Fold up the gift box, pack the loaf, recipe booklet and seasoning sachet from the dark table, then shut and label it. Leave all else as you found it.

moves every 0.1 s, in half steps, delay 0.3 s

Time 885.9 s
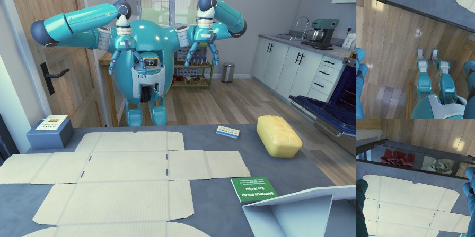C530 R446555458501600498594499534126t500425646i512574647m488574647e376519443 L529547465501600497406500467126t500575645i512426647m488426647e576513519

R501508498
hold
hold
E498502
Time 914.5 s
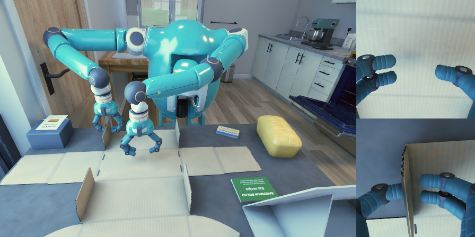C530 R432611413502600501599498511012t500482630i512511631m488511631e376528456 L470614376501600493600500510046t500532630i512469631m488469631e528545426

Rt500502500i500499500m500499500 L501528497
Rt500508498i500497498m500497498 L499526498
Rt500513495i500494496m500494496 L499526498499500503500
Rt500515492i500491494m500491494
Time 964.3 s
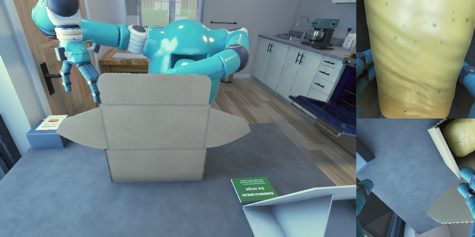C530 R430551379500600500589500455116t500433645i512566646m488566646e387513437 L487602374499600499494500600101t500561645i512444647m488443646e549531415

L501410502i500497500m500498500
L508394504i500499500
L520402503501502497500e523440498
L549428506500516500500e554450491
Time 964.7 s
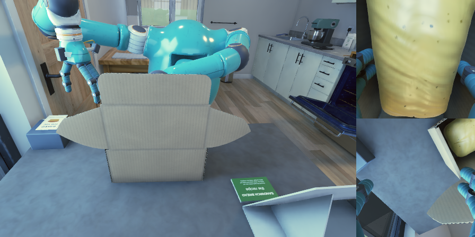C530 R430551379500600500589500455116t500433645i512566646m488566646e387513437 L487595374499600500494500600108t500563645i512438647m488439647e551526414

L580456510500532500500
L601478511500546500500
L606494511500556500500
L605498510500560500500
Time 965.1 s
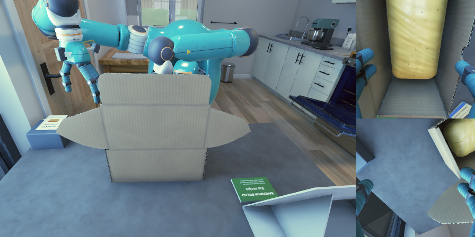C530 R430551379500600500589500455116t500433645i512566646m488566646e387513437 L495577375500600499503501600108t500563645i512438647m488438647e563515413

L603498510500560500500e600496512
L603498510499560498500e596494519
L605500510499562498500e592500525
L605504508500562500500e589506530
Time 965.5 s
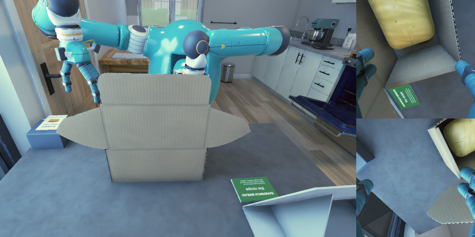C530 R430551379500600500589500455116t500433645i512566646m488566646e387513437 L518575378499600499543501590108t500563645i512438647m488438647e587515414

L605514503502562499500e584510534
L601526498499560498500e575516533
L597534493499560498500e568518536
L596540489500562500500e559522534
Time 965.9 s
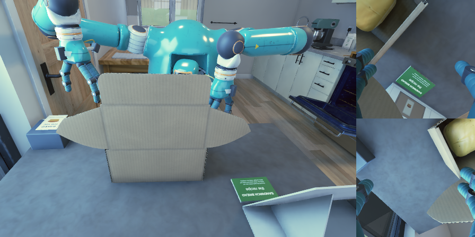C530 R430551379500600500589500455116t500433645i512566646m488566646e387513437 L540575380499600499579501561108t500563645i512438647m488438647e607516421

L591540481500558500500e549520531
L573542455500536500500e521524512
L551540429e488524489
L523534409
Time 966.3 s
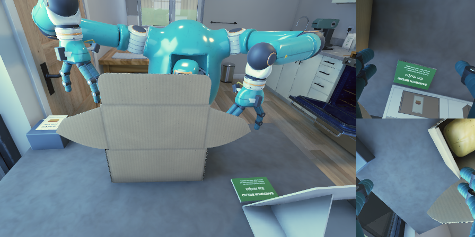C530 R430551379500600500589500455116t500433645i512566646m488566646e387513437 L562583379499600500598501520108t500563645i512438647m488438647e620521428

L501532402497500499500
L471534411
L451534426
L462520458
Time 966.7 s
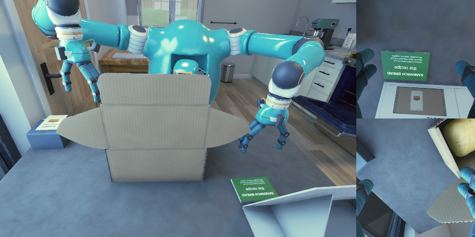C530 R430551379500600500589500455116t500433645i512566646m488566646e387513437 L572591363499600501600501509108t500563645i512438647m488438647e612527423

L485506486
hold
L498500501
hold
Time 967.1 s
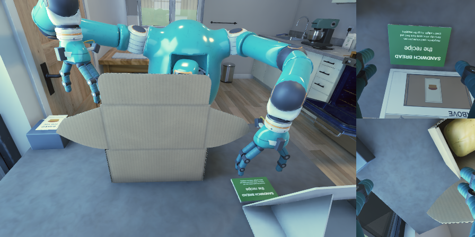C530 R430551379500600500589500455116t500433645i512566646m488566646e387513437 L565597351500600501600500509108t500563645i512438647m488438647e599530417

hold
L497500499
hold
hold
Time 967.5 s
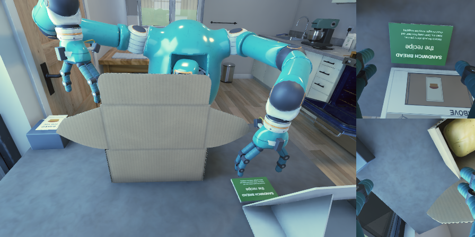C530 R430551379500600500589500455116t500433645i512566646m488566646e387513437 L565597351500600500600500509108t500563645i512438647m488438647e599530417

hold
L500516500t500509500i500492500m500492500
L502532499t500511500i500488499m500489500
L504540499i500491500m500490500
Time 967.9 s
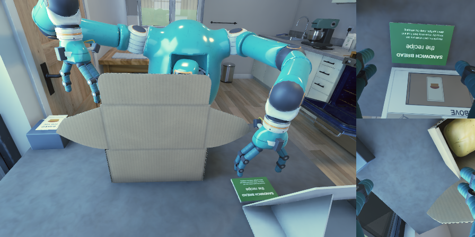C530 R430551379500600500589500455116t500433645i512566646m488566646e387513437 L565597350500600500600500509108t500563645i512438647m488438647e599531417

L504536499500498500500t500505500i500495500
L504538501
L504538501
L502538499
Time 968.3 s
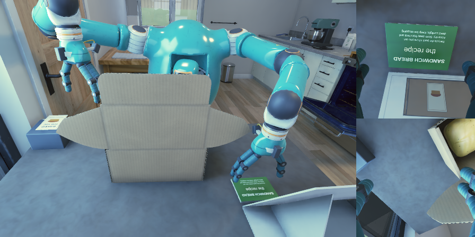C530 R430551379500600500589500455116t500433645i512566646m488566646e387513437 L565604350500600500600500510126t500574645i512426646m488426646e598535417

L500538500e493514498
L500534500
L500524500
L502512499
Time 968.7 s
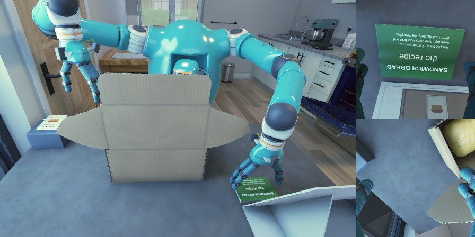C530 R430551379500600500589500455116t500433645i512566646m488566646e387513437 L566613351500600500599500510126t500575645i512425647m488426647e597539417

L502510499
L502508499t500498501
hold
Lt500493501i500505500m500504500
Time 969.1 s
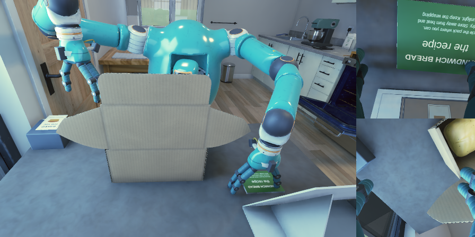C530 R430551379500600500589500455116t500433645i512566646m488566646e387513437 L566615350501600500599499510126t500577645i512425647m488426647e596540416

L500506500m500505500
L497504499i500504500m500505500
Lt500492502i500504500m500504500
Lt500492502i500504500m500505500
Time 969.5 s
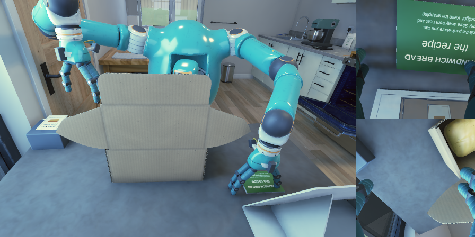C530 R430551379500600500589500455116t500433645i512566646m488566646e387513437 L566616350502600500599498510126t500575644i512430647m488430647e595540416

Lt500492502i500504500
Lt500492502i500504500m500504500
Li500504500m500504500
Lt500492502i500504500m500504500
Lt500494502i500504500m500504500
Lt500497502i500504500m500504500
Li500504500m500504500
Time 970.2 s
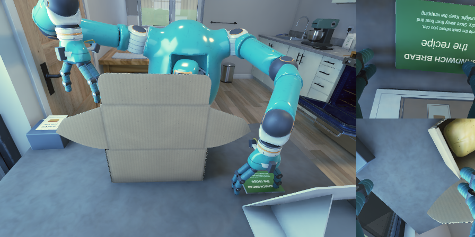C530 R430551379500600500589500455116t500433645i512566646m488566646e387513437 L566615350502600500599498510115t500572644i512439647m488440647e595540416

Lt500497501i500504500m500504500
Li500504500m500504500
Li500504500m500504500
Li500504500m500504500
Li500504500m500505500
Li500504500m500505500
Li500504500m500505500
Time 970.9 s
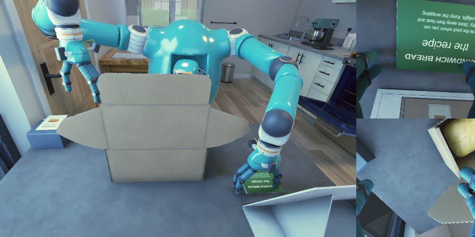C530 R430551379500600500589500455116t500433645i512566646m488566646e387513437 L566615350501600500599499510109t500572644i512446647m488447647e595540416

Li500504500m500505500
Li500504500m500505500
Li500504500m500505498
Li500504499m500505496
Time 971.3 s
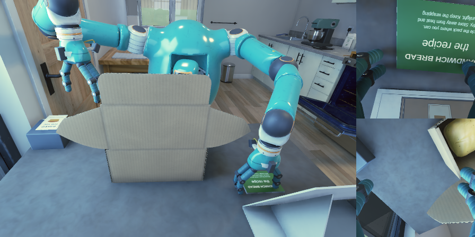C530 R430551379500600500589500455116t500433645i512566646m488566646e387513437 L566615350501600500599499510104t500572644i512451647m488452647e595540416

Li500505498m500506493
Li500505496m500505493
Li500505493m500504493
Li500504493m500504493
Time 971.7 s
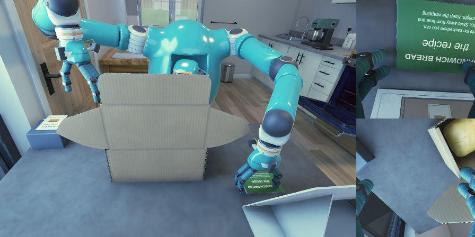C530 R430551379500600500589500455116t500433645i512566646m488566646e387513437 L566615350501600500599499510097t500572644i512456646m488460643e595540416

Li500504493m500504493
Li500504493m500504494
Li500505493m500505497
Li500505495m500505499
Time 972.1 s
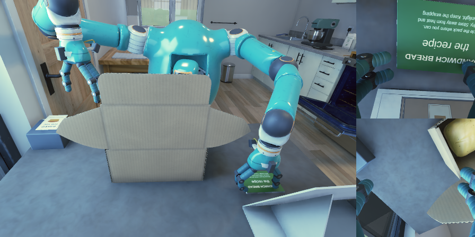C530 R430551379500600500589500455116t500433645i512566646m488566646e387513437 L566615350501600500599499510091t500572644i512463638m488466634e595540416

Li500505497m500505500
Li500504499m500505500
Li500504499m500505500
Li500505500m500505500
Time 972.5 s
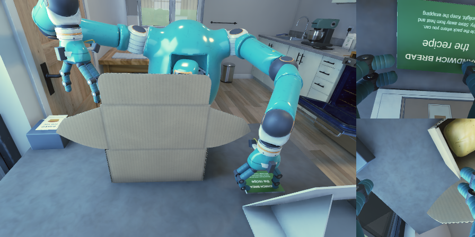C530 R430551379500600500589500455116t500433645i512566646m488566646e387513437 L566615350501600500599499510085t500572644i512469631m488472631e595540416

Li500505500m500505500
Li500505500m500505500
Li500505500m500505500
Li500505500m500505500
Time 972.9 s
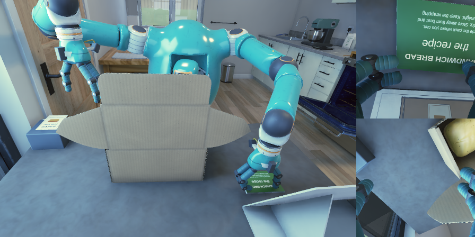C530 R430551379500600500589500455116t500433645i512566646m488566646e387513437 L566615350501600500599499510080t500573644i512474631m488477631e595540416

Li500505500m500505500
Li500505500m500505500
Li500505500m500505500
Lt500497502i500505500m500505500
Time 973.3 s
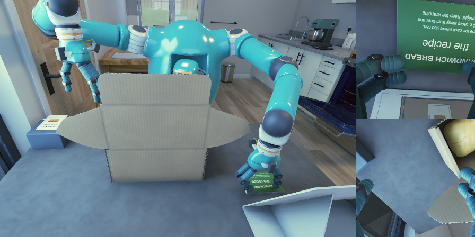C530 R430551379500600500589500455116t500433645i512566646m488566646e387513437 L566615350501600500599499510075t500573644i512480631m488483631e595540416

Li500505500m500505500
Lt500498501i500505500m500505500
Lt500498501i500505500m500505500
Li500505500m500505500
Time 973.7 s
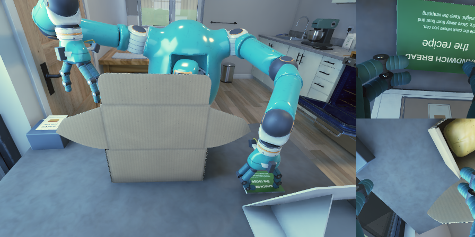C530 R430551379500600500589500455116t500433645i512566646m488566646e387513437 L566615350501600500599499510069t500573644i512485631m488489631e595540416

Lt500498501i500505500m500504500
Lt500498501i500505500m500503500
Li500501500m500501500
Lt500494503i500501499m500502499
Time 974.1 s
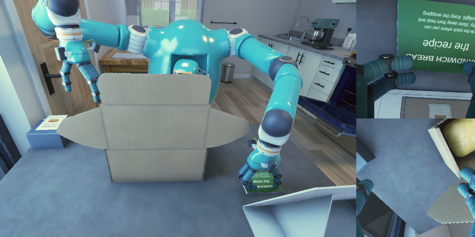C530 R430551379500600500589500455116t500433645i512566646m488566646e387513437 L565615350501600500599499510064t500574644i512491631m488494631e595540416

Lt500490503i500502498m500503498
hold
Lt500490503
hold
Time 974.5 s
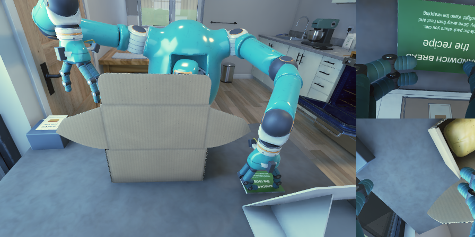C530 R430551379500600500589500455116t500433645i512566646m488566646e387513437 L566615350502600500599498510061t500573645i512494630m488497630e595540416

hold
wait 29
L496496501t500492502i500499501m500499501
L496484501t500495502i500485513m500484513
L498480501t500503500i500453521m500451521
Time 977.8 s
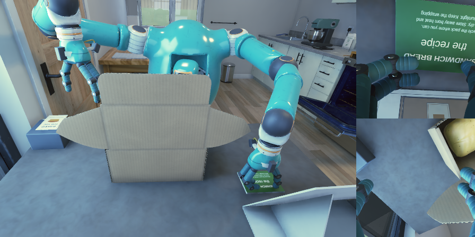C530 R430551379500600500589500455116t500433645i512566646m488566646e387513437 L566615350502600500599498510058t500571646i512495629m488498629e595540416

L502482499t500509498i500437515m500437516
L501486502501502502500t500508498i500451505m500446504
L501486502m500469497
L501488502i500488497m500486497
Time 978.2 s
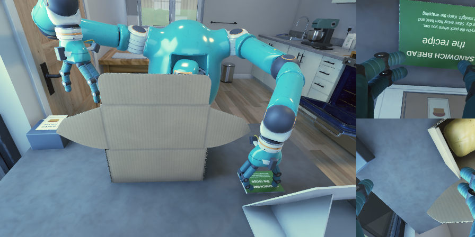C530 R430551379500600500589500455116t500433645i512566646m488566646e387513437 L566612350500600500599500510097t500571647i512456650m488458650e597538416

L503488503
L504488505m500498499
L505488507500502500500
L505490509
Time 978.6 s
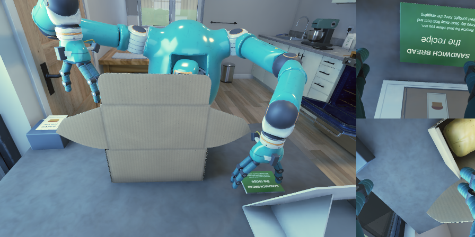C530 R430551379500600500589500455116t500433645i512566646m488566646e387513437 L566609351500600500600500509126t500575645i512428647m488426647e598537417

L507492508
L507492508
L505492509
L507490508500502500500
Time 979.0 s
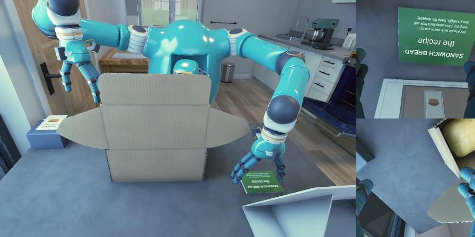C530 R430551379500600500589500455116t500433645i512566646m488566646e387513437 L567606352500600500600500508126t500575645i512427647m488426647e601535418

L506490506
L506492506
L505492509
L507490508501502502500
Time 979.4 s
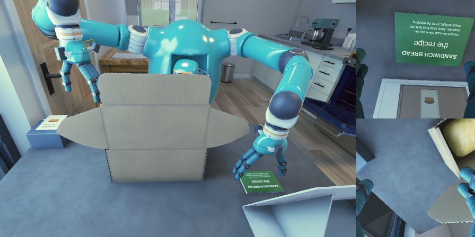C530 R430551379500600500589500455116t500433645i512566646m488566646e387513437 L568604354500600500600500508126t500575645i512427647m488426646e604534419

L507490508
L507492508
L507492508
L505490509
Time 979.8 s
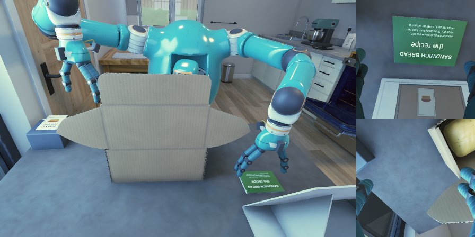C530 R430551379500600500589500455116t500433645i512566646m488566646e387513437 L570602356499600500600501506126t500575645i512427647m488426646e607533420

L505490509500502500500
L507490508
L507492508e508488506
L505492509
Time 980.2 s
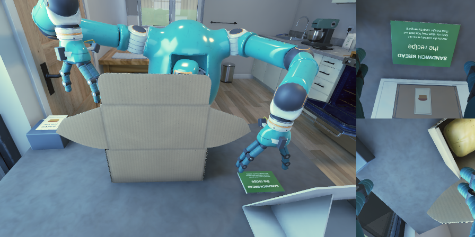C530 R430551379500600500589500455116t500433645i512566646m488566646e387513437 L571600358499600500600501506126t500575645i512427647m488426646e610531421

L506490506
L504496505
hold
L500500500500502500500
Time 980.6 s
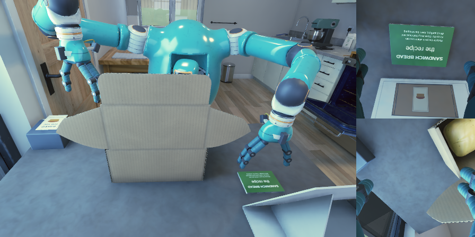C530 R430551379500600500589500455116t500433645i512566646m488566646e387513437 L573598359499600500600501506126t500575645i512427647m488426646e612529423

hold
hold
hold
hold
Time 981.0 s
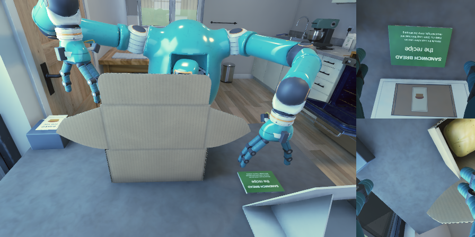C530 R430551379500600500589500455116t500433645i512566646m488566646e387513437 L573597359499600500600501505126t500575645i512427647m488426646e612529423

hold
L501502502
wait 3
L503530497500498500500
L504562494
L502576495501498497500
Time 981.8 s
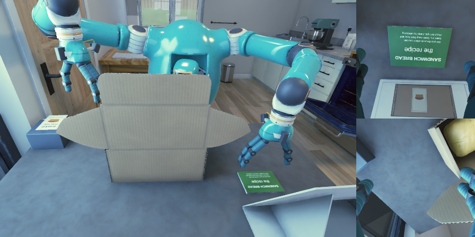C530 R430551379500600500589500455116t500433645i512566646m488566646e387513437 L573598360499600500600501505126t500575645i512427647m488426646e612529423

L502570495
L501554497
L500532500
L500514500
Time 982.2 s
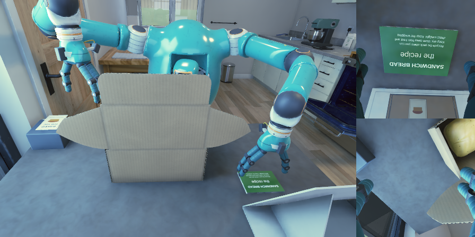C530 R430551379500600500589500455116t500433645i512566646m488566646e387513437 L573610359500600501600500506126t500575645i512427647m488426646e609537422

hold
hold
hold
L500502500
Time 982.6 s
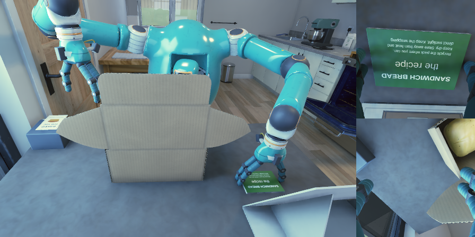C530 R430551379500600500589500455116t500433645i512566646m488566646e387513437 L574616359500600500600500506126t500575645i512427647m488426646e609540422

L500506500
hold
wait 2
L500504500t500494500i500505500m500505500
hold
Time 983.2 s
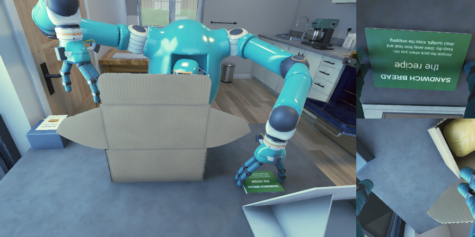C530 R430551379500600500589500455116t500433645i512566646m488566646e387513437 L574617359500600500600499506126t500576645i512427647m488426646e608540422

L500504500t500494501i500505500m500505500
Lt500493501i500505500m500505500
L500504500i500505500m500505500
Lt500495501i500505500m500505500
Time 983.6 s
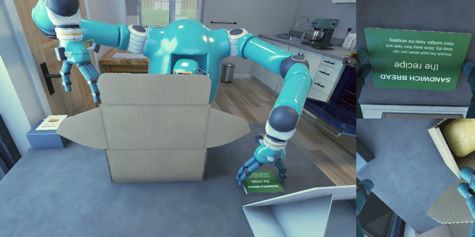C530 R430551379500600500589500455116t500433645i512566646m488566646e387513437 L574617359501600500600499506125t500573644i512431647m488431647e608540422

Lt500496502i500502501m500502501
Lt500492503i500504502m500504502
Lt500490504i500506502m500506502
hold
Lt500490503i500507502m500507502
hold
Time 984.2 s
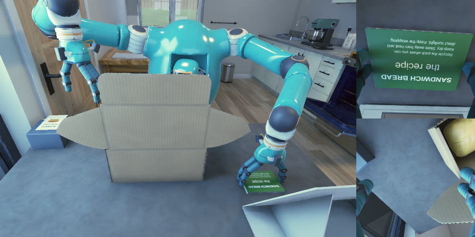C530 R430551379500600500589500455116t500433645i512566646m488566646e387513437 L574617359501600500600499506121t500572645i512434647m488433647e608540422

hold
L500502500
L500500500
L500498500
L500496500
L500490500
L502484499e506484500
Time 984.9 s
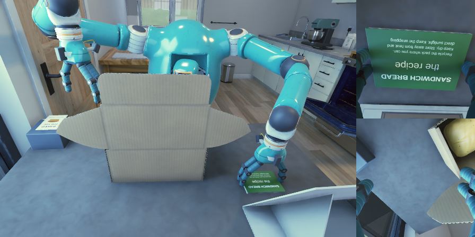C530 R430551379500600500589500455116t500433645i512566646m488566646e387513437 L574617359501600500600499506121t500571645i512433647m488433647e608540422

L515476499
L524464502
L513432508
L498406518
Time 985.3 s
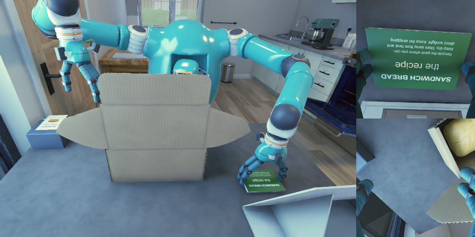C530 R430551379500600500589500455116t500433645i512566646m488566646e387513437 L574614358500600500600500506121t500571645i512433647m488433647e610537422

L491404541
L487418566e542448530
L475430574e535452528
L456436573
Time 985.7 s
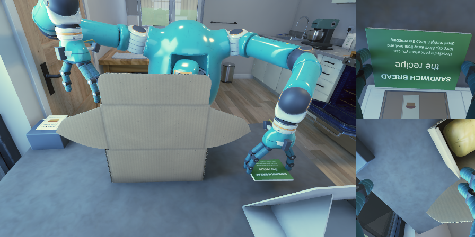C530 R430551379500600500589500455116t500433645i512566646m488566646e387513437 L576598361500600500600500506121t500571645i512433647m488433647e616528425

L432446560
L414452545
L401462531
L395474520
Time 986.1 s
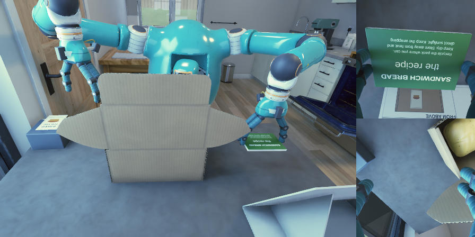C530 R430551379500600500589500455116t500433645i512566646m488566646e387513437 L569583376500600499600500507121t500571645i512433647m488433647e621519429

L392486506503500501500e421490458
L390494494e411494457
L389498491e404498462
L389502491
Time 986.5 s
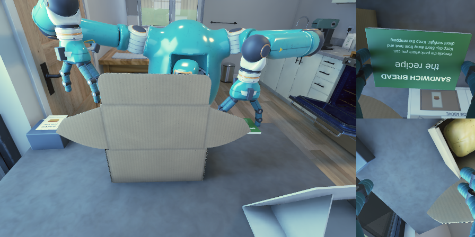C530 R430551379500600500589500455116t500433645i512566646m488566646e387513437 L547576382500600500600500507121t500571645i512433647m488433647e607517421

L390498488
L390500488
L390500488
L390500488
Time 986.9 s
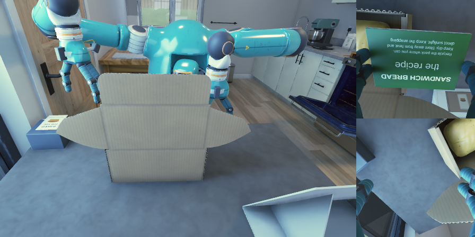C530 R430551379500600500589500455116t500433645i512566646m488566646e387513437 L522575379500600500600500507121t500571645i512433647m488433647e586517414

L390500490e382498508
L397500490e385498517
L436500493e426500513
L480502498
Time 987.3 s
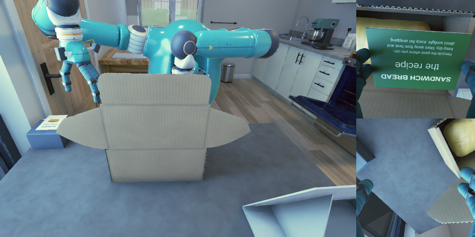C530 R430551379500600500589500455116t500433645i512566646m488566646e387513437 L498575376500600501600500507121t500571645i512433647m488433647e560518413

hold
L504500499
L499506498
L499540496
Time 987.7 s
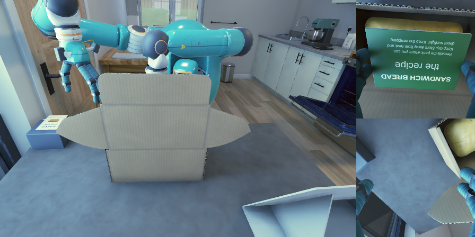C530 R430551379500600500589500455116t500433645i512566646m488566646e387513437 L487575375500600500600500507121t500571645i512433647m488433647e551518415

L501574496
L501568497
L501538497
L500516500
